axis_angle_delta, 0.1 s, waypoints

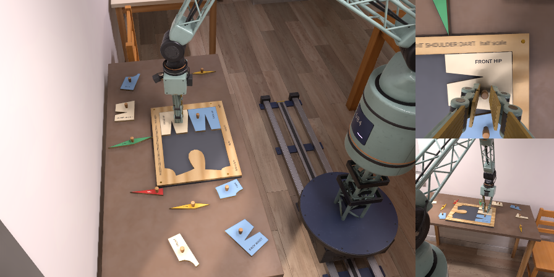R 826 -198 42, 0 0 -100, -17 -99 0, 21. Camera 879 925 1123, -10 -67 -74, -99 15 0

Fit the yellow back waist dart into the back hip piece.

position: 0.0 0.0 0.3; rotation: 0.88 0.48 -0.01 0.5
